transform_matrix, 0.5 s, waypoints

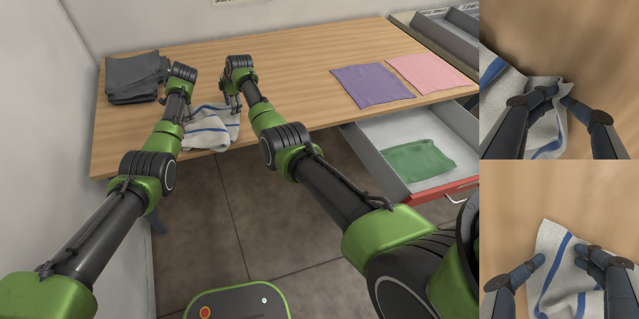R 824 -103 819, 0 0 -100, -95 -30 0, 43, tips 0 -30 145, 12 30 146, -12 30 146. L 800 82 819, 0 0 -100, 91 41 0, 0, tips 0 7 145, 12 -8 146, -12 -9 146. Base. Head -10 55. Camera 106 -13 1472, 56 -10 -82, -17 -99 0
right matrix: 0.304 -0.953 -0.001 0.824 -0.953 -0.304 0.003 -0.103 -0.003 0.000 -1.000 0.819; gripper: 0.043; thumb: 0.000 -0.030 0.145; index: 0.012 0.030 0.146; middle: -0.012 0.030 0.146
left matrix: -0.411 0.912 -0.002 0.800 0.912 0.411 0.000 0.082 0.001 -0.001 -1.000 0.819; gripper: 0.000; thumb: 0.000 0.007 0.145; index: 0.012 -0.008 0.146; middle: -0.012 -0.009 0.146
base: 0.000 0.000 0.000
head: -0.173 0.959

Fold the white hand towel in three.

right matrix: 0.304 -0.953 0.000 0.824 -0.953 -0.304 0.004 -0.102 -0.004 -0.001 -1.000 0.814; gripper: 0.013; thumb: 0.000 -0.015 0.143; index: 0.012 0.016 0.145; middle: -0.012 0.015 0.145
left matrix: -0.411 0.912 -0.002 0.800 0.912 0.411 0.001 0.082 0.001 -0.002 -1.000 0.817; thumb: 0.000 -0.016 0.131; index: 0.012 0.011 0.137; middle: -0.012 0.010 0.137
head: -0.172 0.961
